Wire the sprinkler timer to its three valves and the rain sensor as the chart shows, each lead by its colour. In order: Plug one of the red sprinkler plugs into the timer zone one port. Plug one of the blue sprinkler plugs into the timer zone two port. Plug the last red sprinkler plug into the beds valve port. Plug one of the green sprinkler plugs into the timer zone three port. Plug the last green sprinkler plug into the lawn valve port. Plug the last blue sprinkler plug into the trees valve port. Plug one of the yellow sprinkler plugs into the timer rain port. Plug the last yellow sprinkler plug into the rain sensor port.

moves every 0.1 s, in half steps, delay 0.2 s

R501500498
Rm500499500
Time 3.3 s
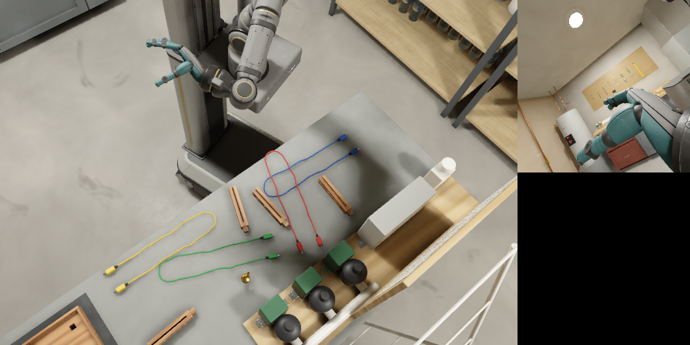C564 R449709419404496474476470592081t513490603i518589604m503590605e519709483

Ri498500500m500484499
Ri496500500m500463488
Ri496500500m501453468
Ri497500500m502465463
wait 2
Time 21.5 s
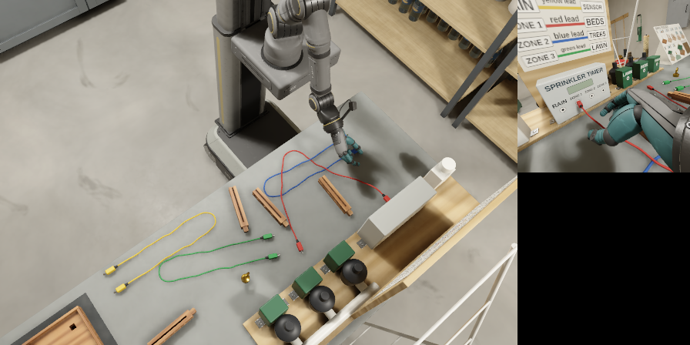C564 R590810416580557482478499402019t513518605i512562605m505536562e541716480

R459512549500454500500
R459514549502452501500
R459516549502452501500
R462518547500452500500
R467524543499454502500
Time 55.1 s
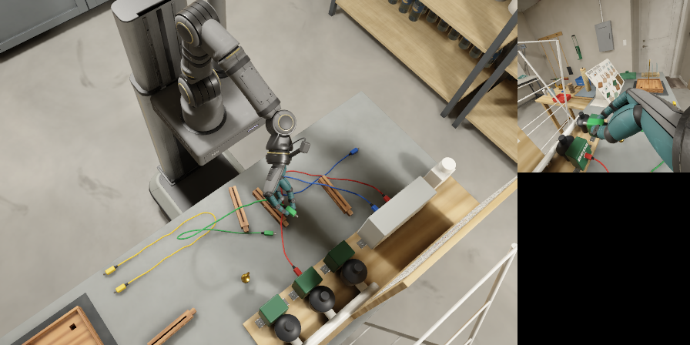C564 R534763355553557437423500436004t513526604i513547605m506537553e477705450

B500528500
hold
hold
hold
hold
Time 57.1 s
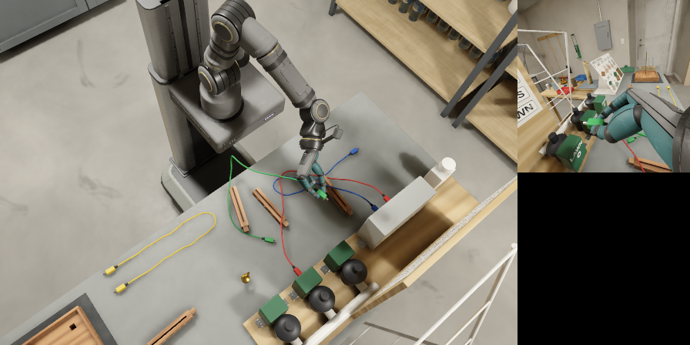C564 R555779369550557435421500439004t513526604i513547605m506537553e497708448

R574606546500508500500
R574606546502508501500
R575604544502508501500
R574600533500508500500
R572592518500508500500
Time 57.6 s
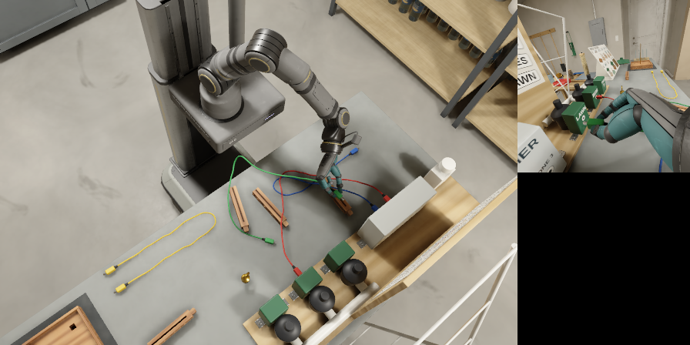C564 R572802379545558432417500445004t513526604i513547605m506537553e518721436

R564580493501506498500
R556564472501504498500
R541546460
R529530465500500500500
R517516476
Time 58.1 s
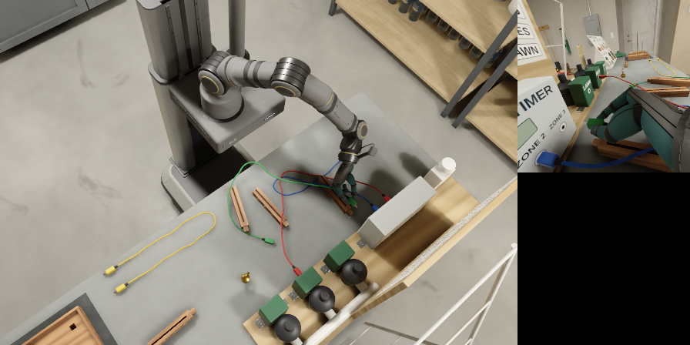C564 R586819378542557430414500449004t513526604i513547605m506537553e532740432

R508506486
hold
hold
hold
hold
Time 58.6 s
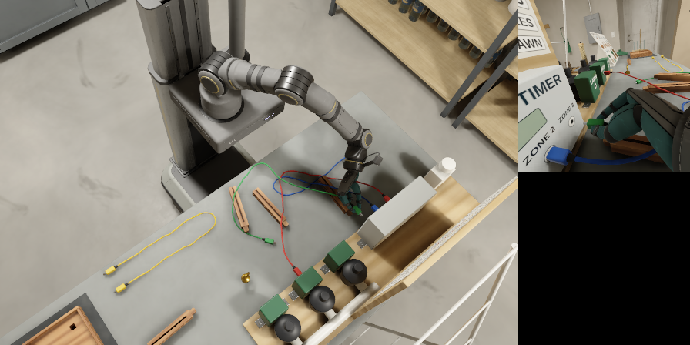C564 R588821375542557430414500449004t513526604i513547605m506537553e534743431

hold
R498498499500502500500
hold
hold
hold
hold
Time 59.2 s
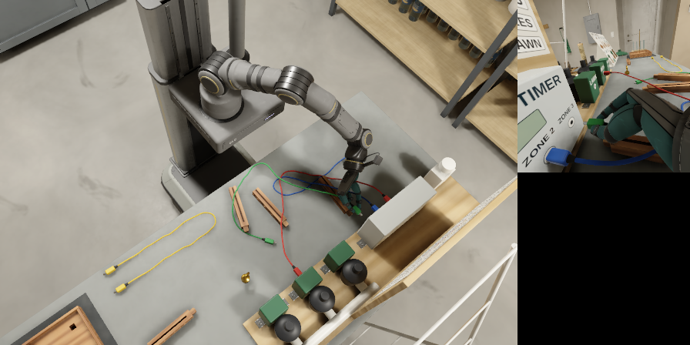C564 R588821375541557429414500449004t513526604i513547605m506537553e534743431

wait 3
R507500490
R514502479
R518504472
R516502473
R510502480
R508498488
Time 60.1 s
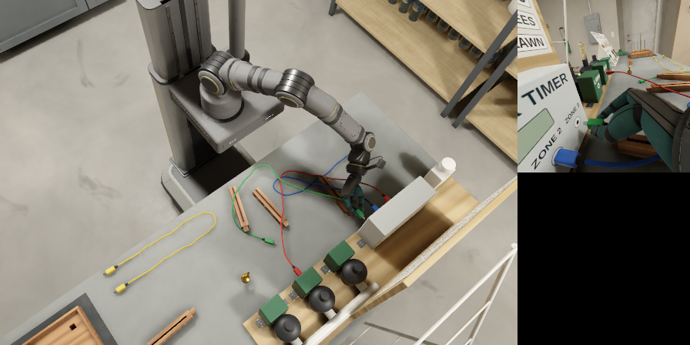C564 R591822371541558429414500450004t513526604i513547605m506537553e535746430

R505500491
R504498493
R504498495
hold
hold
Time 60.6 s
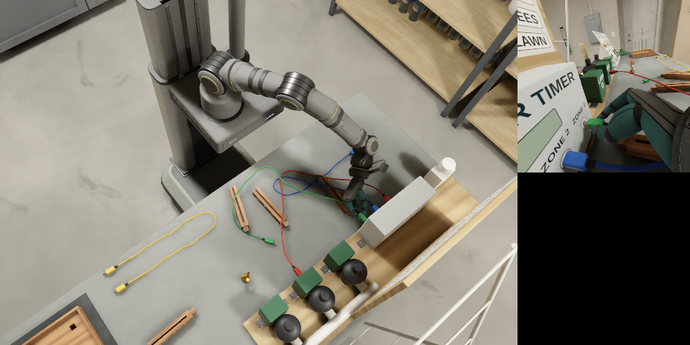C564 R592822369541558429414500450003t513526604i513548605m506537553e535748430

hold
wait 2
R504500493t502520492i503481492m500501500
R510500488t503524490i504478489
R513498485t503524490i504477489
R516498486i503476488
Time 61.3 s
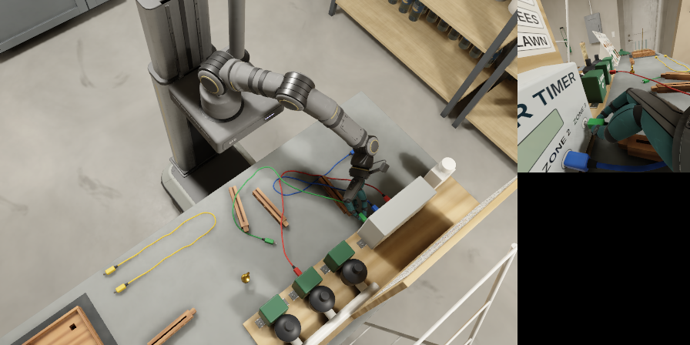C564 R592822369541558429414500450002t512528604i515548606m506538553e535748429

R516500486500500500500t506522491m500500499
R516500486
R515500485
R512500489501500498500
hold
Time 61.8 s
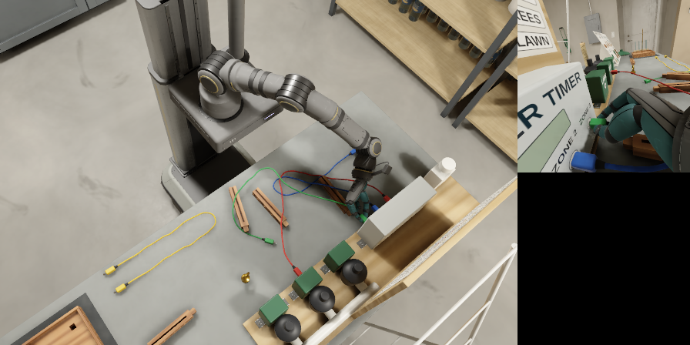C564 R594821367540558429413500450002t510529603i513549606m506538552e536751429

hold
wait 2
R504500495t508521491
R499500498
R495500503
R493498504
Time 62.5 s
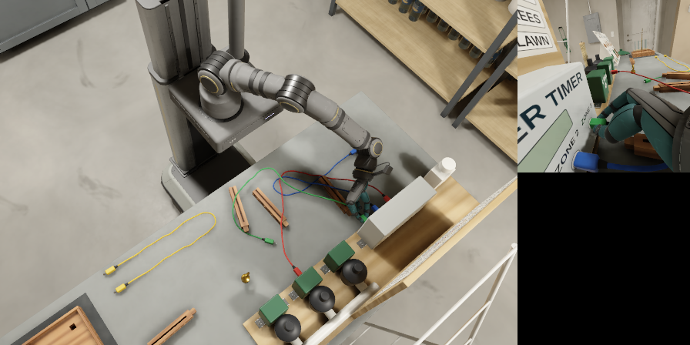C564 R594821367540558429413500451002t511529603i513549606m506538552e536750429

R495498505
hold
hold
hold
R498496499t503518494i503481492
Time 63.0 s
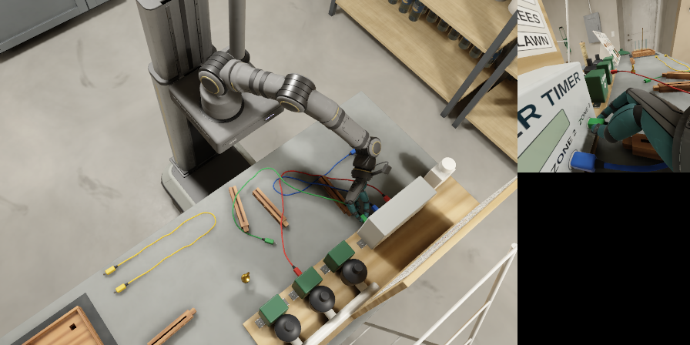C564 R593821368541558429413500450003t513528604i513548606m506538552e536749429

R499496498t501506498i501493498
Rt500499500i499500500
R498494499t500499500i498501500
R491482510t501498500i499501500
R479466523t501498499i500502499
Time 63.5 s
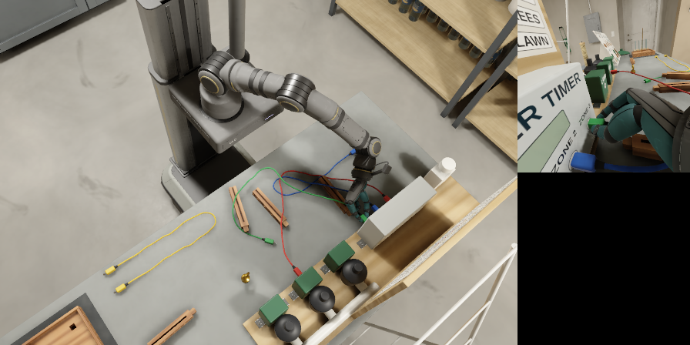C564 R593821368541558429413500450006t513526604i513550606m506538552e536749429

R466448540t500495500i499507499m500500501
R457440550t499491500i499512499m500500502
R456442554t499493501i499509500m500500505
R456450552t500496501m500500505
R461460543m500500505
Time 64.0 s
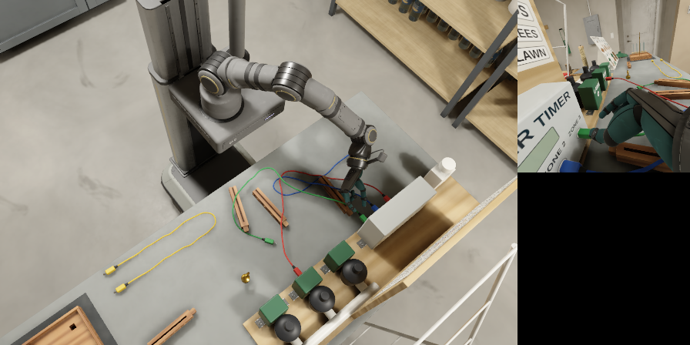C564 R587811376541557429414501450018t512518604i512560605m506538555e530736432

R469470535m499500504
R479482521m499499504
Rm500499503
hold
Rm500500501
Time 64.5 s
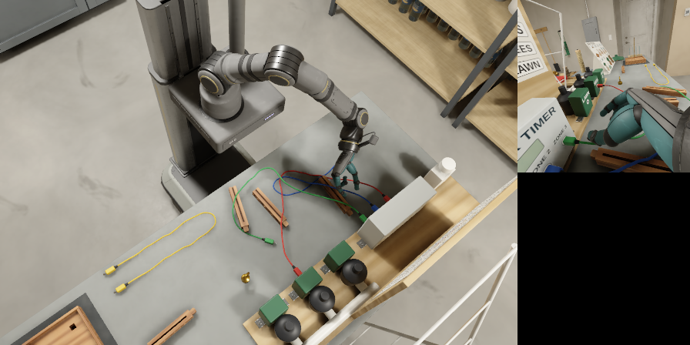C564 R581805383541557429413500450019t513517605i512561605m505537561e526728436

hold
R498498499 B500499500
B497492500
B493478500
B488461500
B485450500
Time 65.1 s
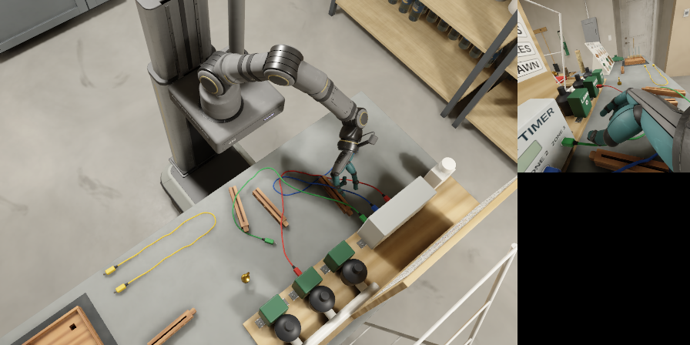C564 R578805382541558429413500450019t513517605i512561605m505536562e522728434

B484445500
B485448500
B487456500
B491470500
R504500501
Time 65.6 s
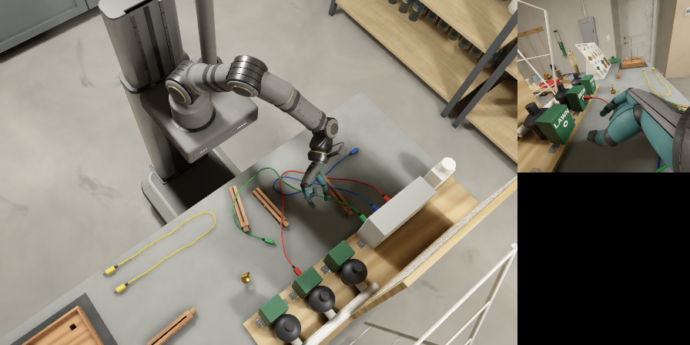C564 R554805372541558429413501450019t513517605i512561605m505536562e499728424

hold
hold
hold
hold
R479502492502490501500
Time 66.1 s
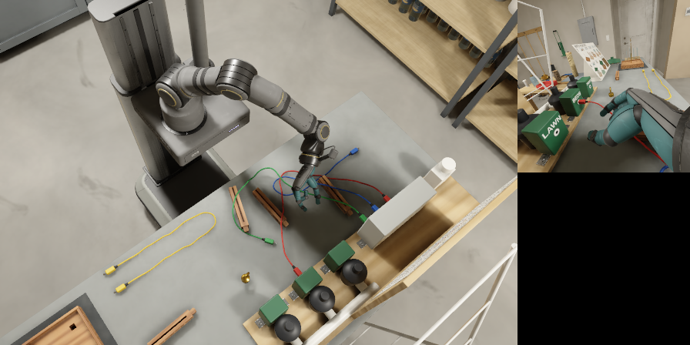C564 R551805371541558429413500450019t513517605i512561605m505536562e496728423

R463504485503480503500
R438508476505470504500
R427510471507464504500
R418512468507460506500
R416514468507458506500
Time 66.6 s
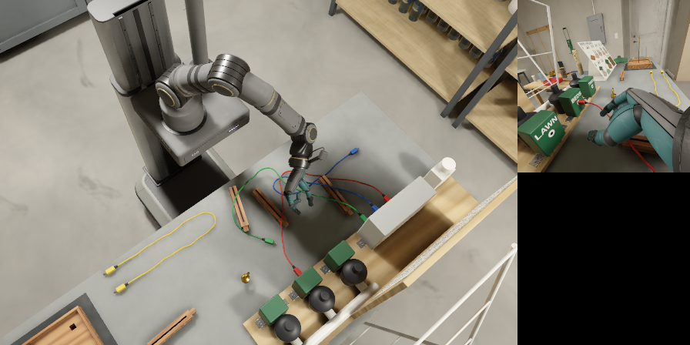C564 R543806368550560437422500438019t513517605i512561605m505536562e488722423

R411516468506460508500
R409518468506460508500
R406522465506460508500
R404526464508458509500
R406532465507460510500
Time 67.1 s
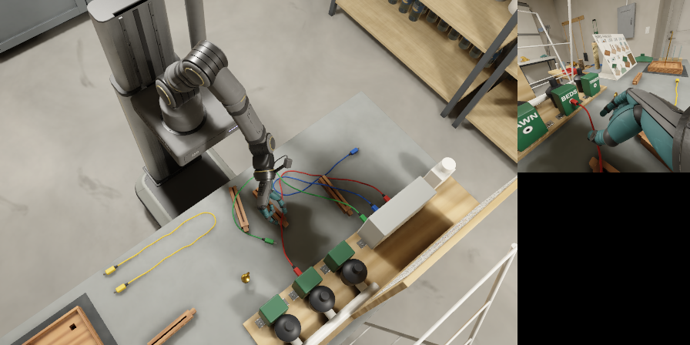C564 R524810362563565458444499417019t513517605i512561605m505536562e475714424

R414538467506460510500
R441550473502464507500
R471558479501470504500
R495554488501478502500
R506542493500484500500
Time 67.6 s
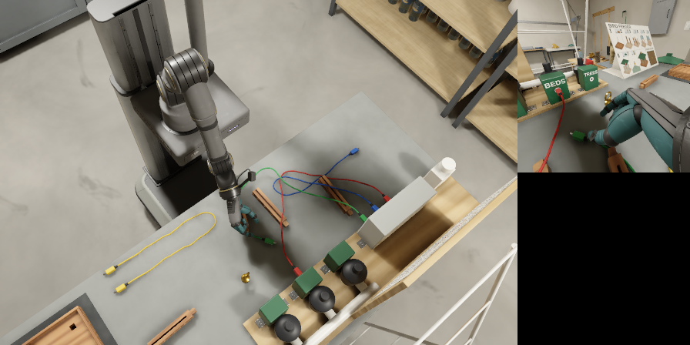C564 R508820356568570478469500405019t513517605i512561605m505536562e466716415

R505526497
R504514499500496500500
R502504499
hold
hold
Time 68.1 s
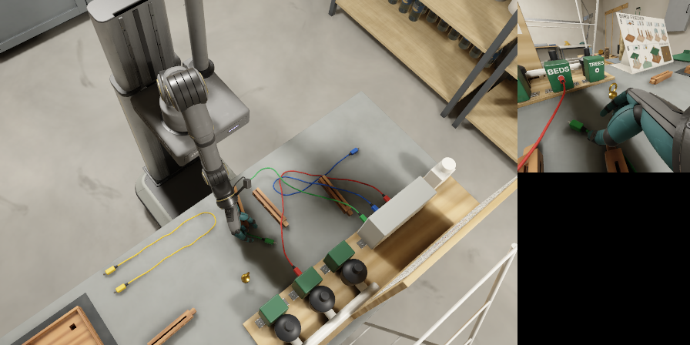C564 R509826355569571483476500403019t513517605i512561605m505536562e467720409

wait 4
R502500501
hold
hold
R501500498
hold
R503502497
R518512495500506500500
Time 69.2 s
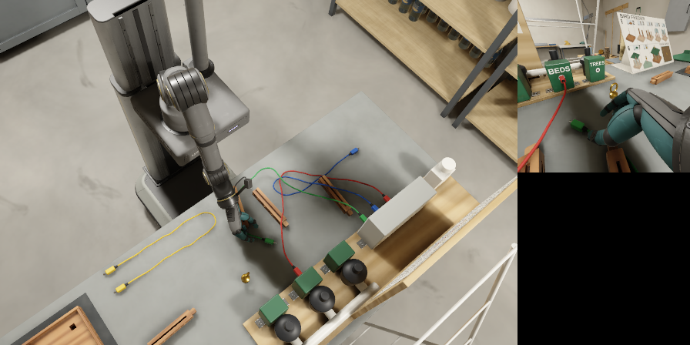C564 R510826355569571483476500403019t513517605i512561605m505536562e467720409

R538524492500512500500
R546532490500514500500
R544532490500512500500t500504500i500496500
R534528491t500506500i500494500
R525524493500504500500t500506500i500494500
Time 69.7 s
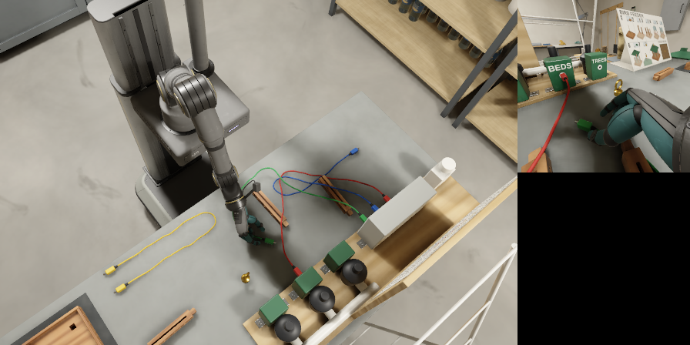C564 R516831354567571479470500405018t513518605i512561606m505536562e473725406

R516516494t500506500i500494500
Rt500505500i501494500
Rt500505500i501494500
Rt500506500i501494500
Rt500506500i500495500
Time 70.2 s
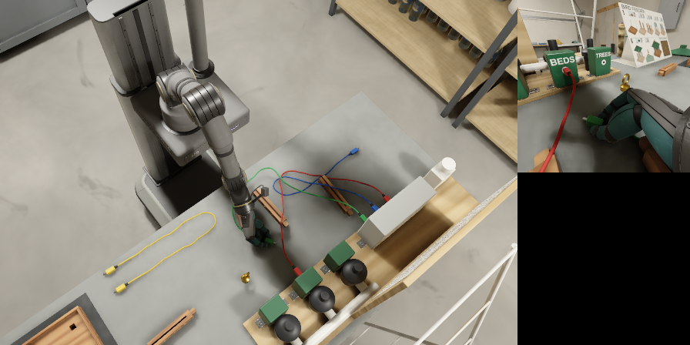C564 R520834353567571477468500405005t513526605i513552606m505537562e477728404

Rt500505498i500494498
Rt501510496i502489496m500500498
R500496500t501514494i503485493m500500497
R504470499500504500500i502487495
R509438496500508500500t501516495i502486495m500500497
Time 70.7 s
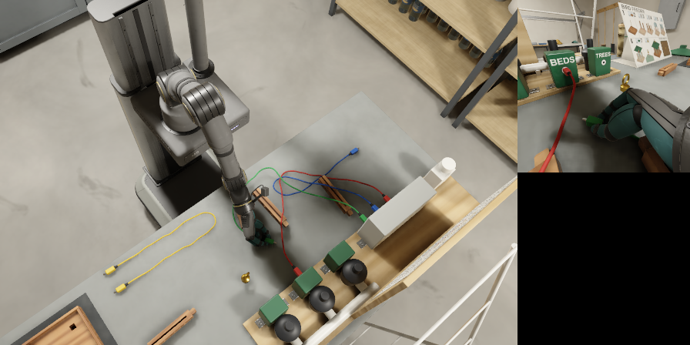C564 R520834353567571477468500405003t513528605i514549605m505537561e476728404

R513404498500514500500
R515384500500516500500t502515495m500500497
R512372503500516500500
R509368505500516500500
R505368505500516500500m500500498
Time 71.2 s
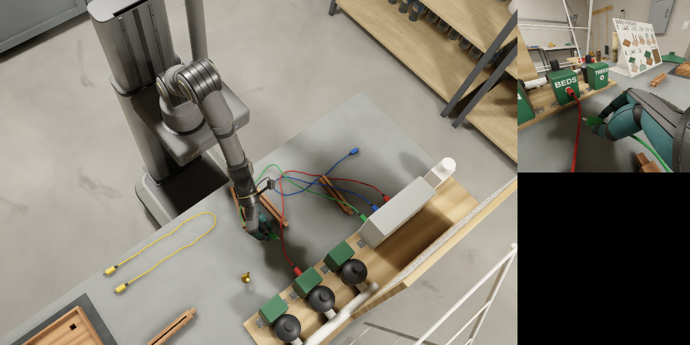C564 R522814352565571471459500409002t513528604i513550606m505537557e473716419

R507370506500516500500
R509370507500516500500
R516376509500518500500m500500498
R537404517500524500500
R562446524502530501500
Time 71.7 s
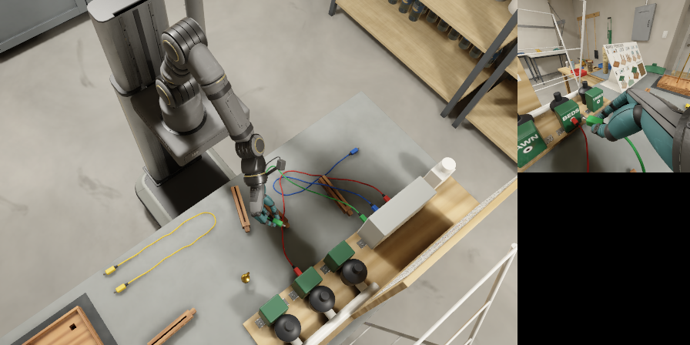C564 R524786354561570463448500414002t513528604i513550606m505537555e463707437

R575512528502530501500
R578564526502526501500
R571600522500520500500
R565610519500516500500
R562614516500514500500
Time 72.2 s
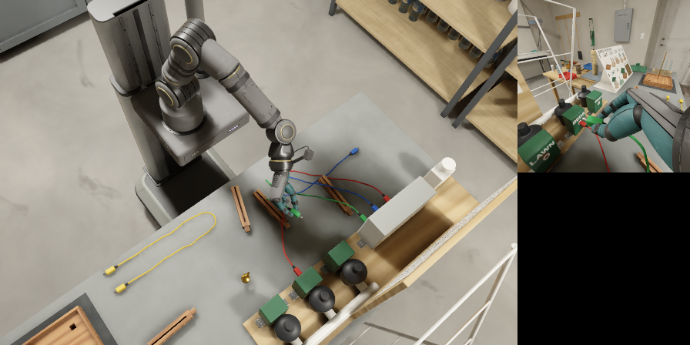C564 R538788359552571452433500426002t513529604i513550606m505537554e474711432

R561612513500514500500
R561604505500514500500
R558592494498514499500
R555574476500514500500
R548558462501512498500
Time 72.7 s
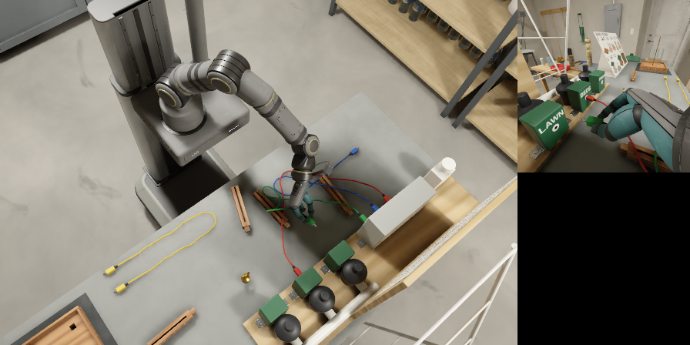C564 R552811360546571447425500434002t513529604i513550606m505537554e494727424

R539540459501510498500
R526528466
R515514477498504499500
R508506486
hold
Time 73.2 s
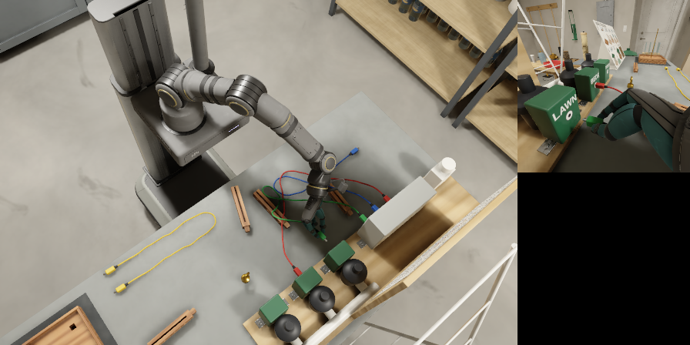C564 R560821353542571444420500440002t513529604i513550606m505537554e503741419

hold
hold
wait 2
R496498499
hold
hold
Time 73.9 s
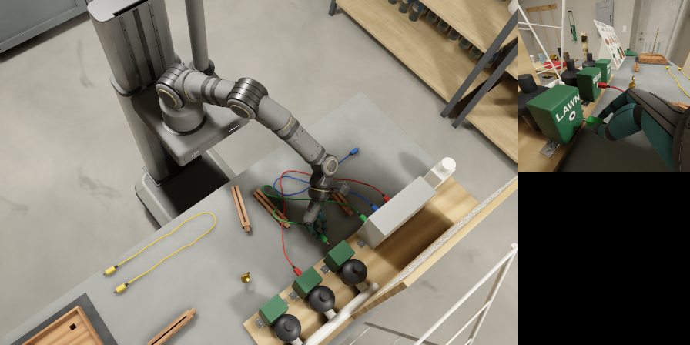C564 R560821353542570443420500440002t513529604i513550606m505537554e503742419

hold
hold
R505500491
R512500480
R515500475
R515500477
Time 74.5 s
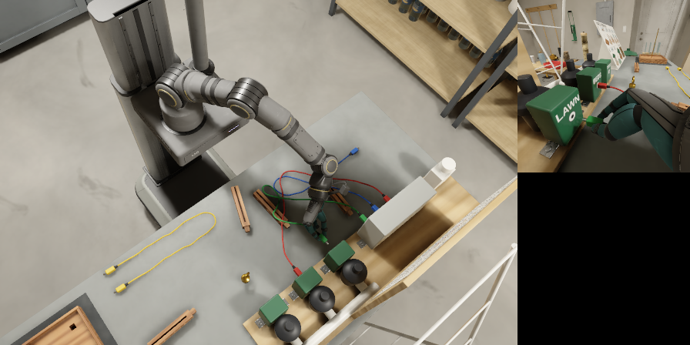C564 R561821351542570443420500440002t513529604i513550606m505537554e503743418

R511500484
R507498490
R507498491
R506498493
hold
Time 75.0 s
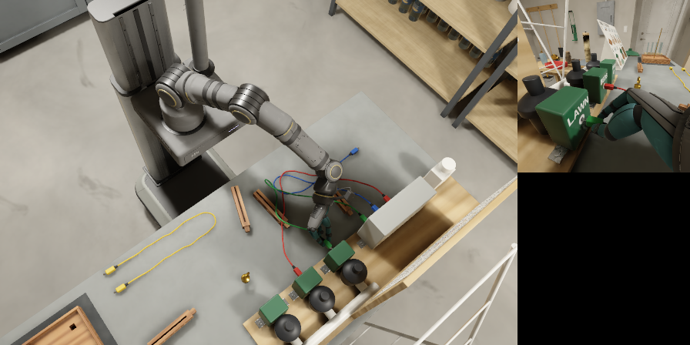C564 R563821348542570443420500440002t513529604i513550606m505537554e504746417

hold
R501500498
hold
hold
hold
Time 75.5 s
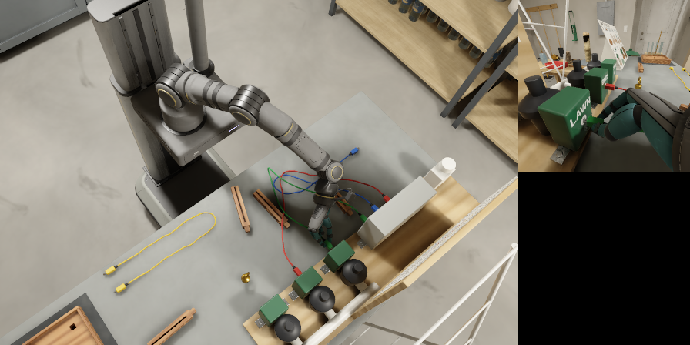C564 R564821348542570443420500440002t513529604i513550606m505537554e504746417

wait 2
R506498493500506500500t502516494i503482492m500501499
R511498491500514500500t503522491i504476488
R518498488501518498500t504523491i505475488
R518500487501518498500t505523490
R519500485501516498500
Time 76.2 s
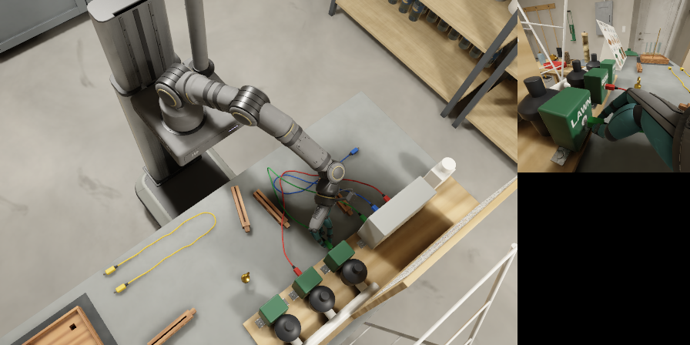C564 R565821347539571441417500444002t511529604i513549606m505538553e506750417

R517502484500514500500
R515502485500510500500
hold
Rt508520492
hold
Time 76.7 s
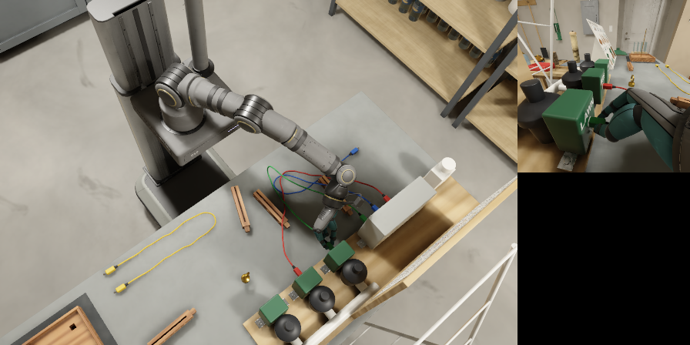C564 R566821346532571437411500454001t509531603i513551606m505538553e508759417

R507500491
Rt509520492
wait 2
R504500495t510520492
R498500499
R493500502
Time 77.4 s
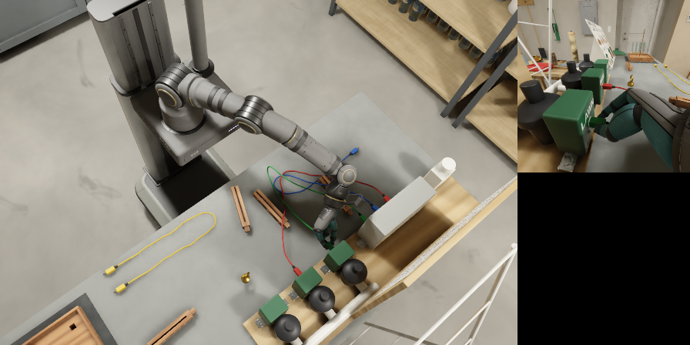C564 R566821346532571437411500454001t509531603i513551606m505538553e508758417

R491498504
hold
Rt508523490
hold
hold
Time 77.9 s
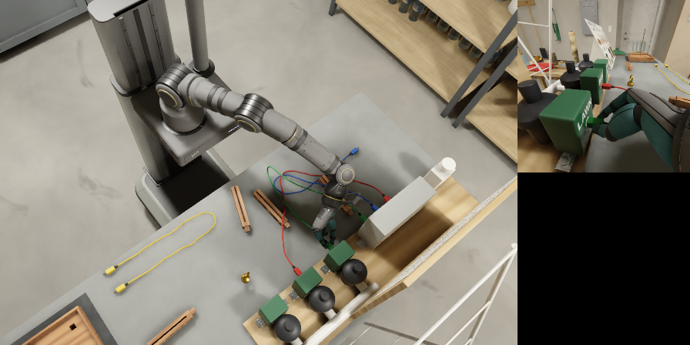C564 R565821346533571437411500454002t512529604i513549606m505538553e507755417

R498498499t504512496i502487495
R499498498t499500500i500499500
R501496498t500499500i500501500
R498492499500498500500t501499500i500502500
R485476515500490500500t501499500i500502500
R472456532500478500500t501498500i500502500
R466444553499466498500t501492499i500508499m500499504
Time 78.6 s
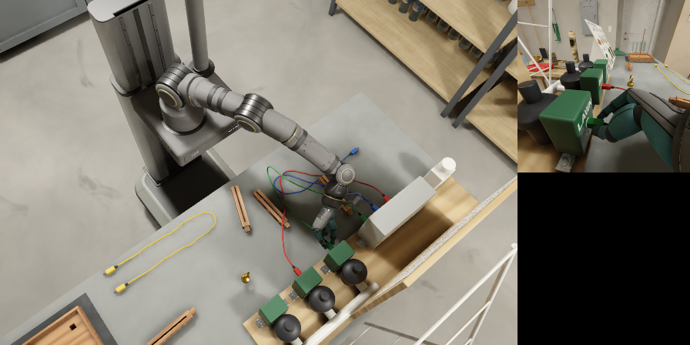C564 R565820346533571437412500453006t512526605i513552606m505538553e507753417

R471446565499460498500t500491500i499509499m500499503
R488464571499456498500t500493500m500499506
R504480574499456498500t500497500m500499506
R517492573497454497500m500500505
R520494574497454495500m500500503
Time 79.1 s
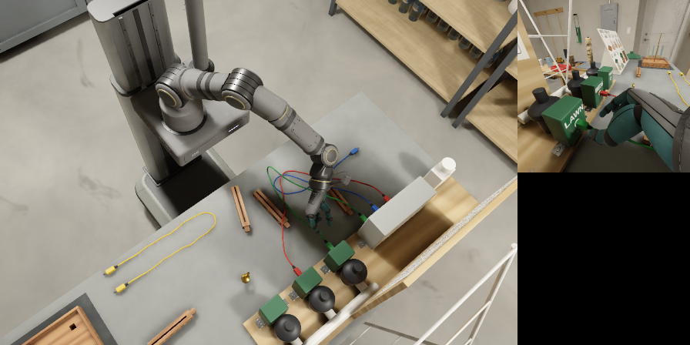C564 R561811359550569447427500431018t512518604i513561605m505536558e497730423

R521496573497454495500
R521498573497454495500m500500501
R523500573497454495500
R523500573498454493500
R523502573500454494500
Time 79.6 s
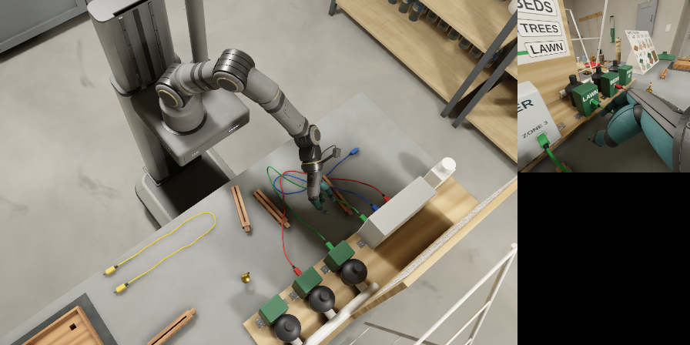C564 R567810376567566466455500411019t512518604i512561605m505536562e493723429

R523504571500454494500
R523506571500454494500
R523508571500454492500
R523510571500454492500
R524512569500454492500
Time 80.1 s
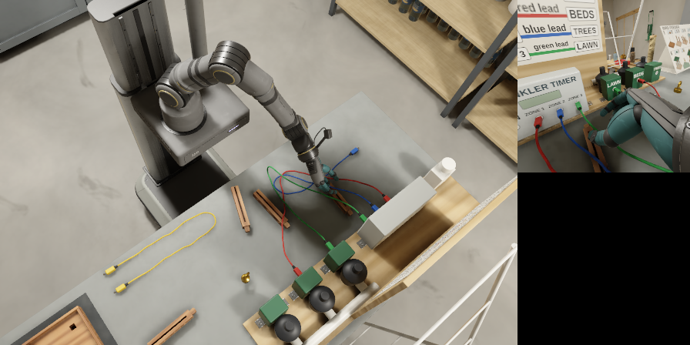C564 R573810393578562491488500401019t512518604i512561605m505536562e491721430

R526514570502454494500
R526514570502454492500
R525514572502454492500
R524516569502454492500
R526522563502454494500
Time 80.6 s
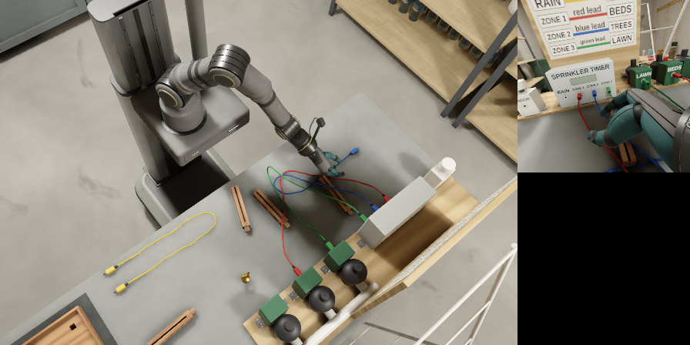C564 R578813409579558518522500402019t512518604i512561605m505536562e492723427

R524530555503456497500
R522540540503458497500
R518548526502464499500
R513546512501472498500
R509536505501480498500
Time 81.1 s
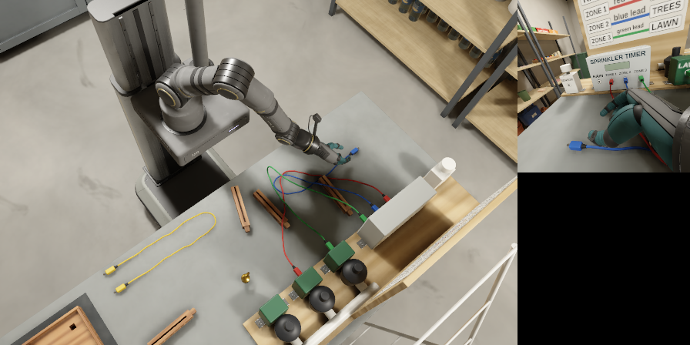C564 R584819423571555544552500415019t512518604i512561605m505536562e495730420

R506522500501488498500
hold
hold
R498500499
hold
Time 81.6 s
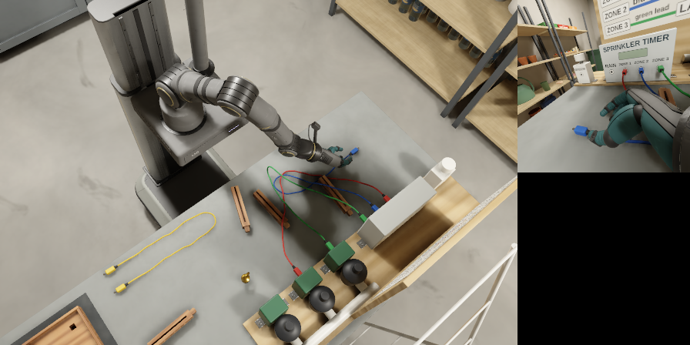C564 R585826424566554552562500422019t512518604i512561605m505536562e497736415

hold
R515512513
R529524523
R537532531
R532530526t500502500i500498500
R525526522t500504500i500495500
R520524516t500504500
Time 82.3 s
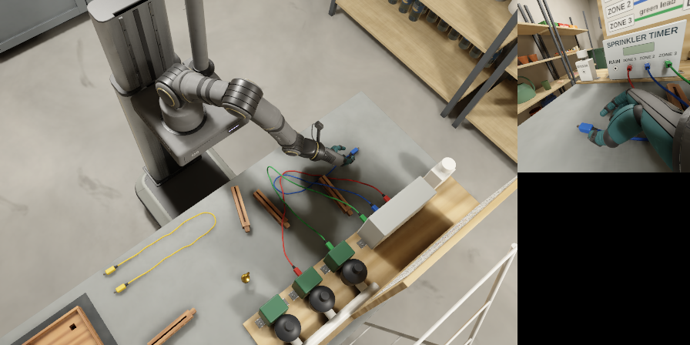C564 R590830428566554552562500422019t512518604i512561605m505536562e502741417

R512516510t500504500i500495500
R505508504t500504500i500495500
Ri500495500
Rt500503500i500495500
Rt500503500i501495500
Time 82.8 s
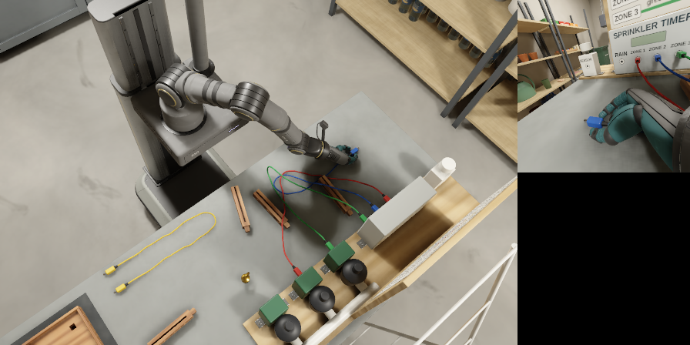C564 R594834431566554552562500422010t513523604i513555605m505536562e504745418

Rt500504500i501495500
Rt500504500i501495500
Rt500502499i500497499
Rt501507498i501492497m500500499
Rt501512496i502488495m500500497
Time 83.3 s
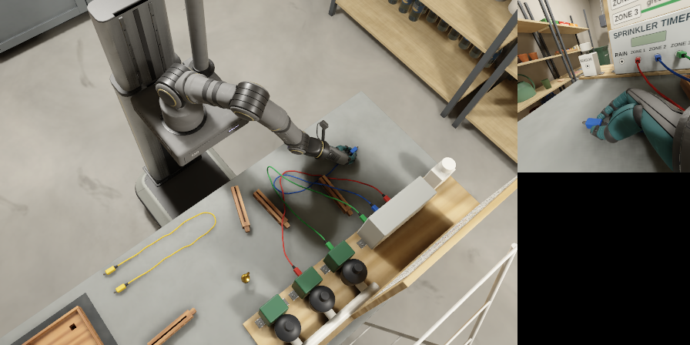C564 R594834431566554552562500422004t513526605i513550606m505536562e504745418

Rt501513496i502488495
Rt501514496i502488496m500500497
Rm500500497
hold
Ri502487495m500500497
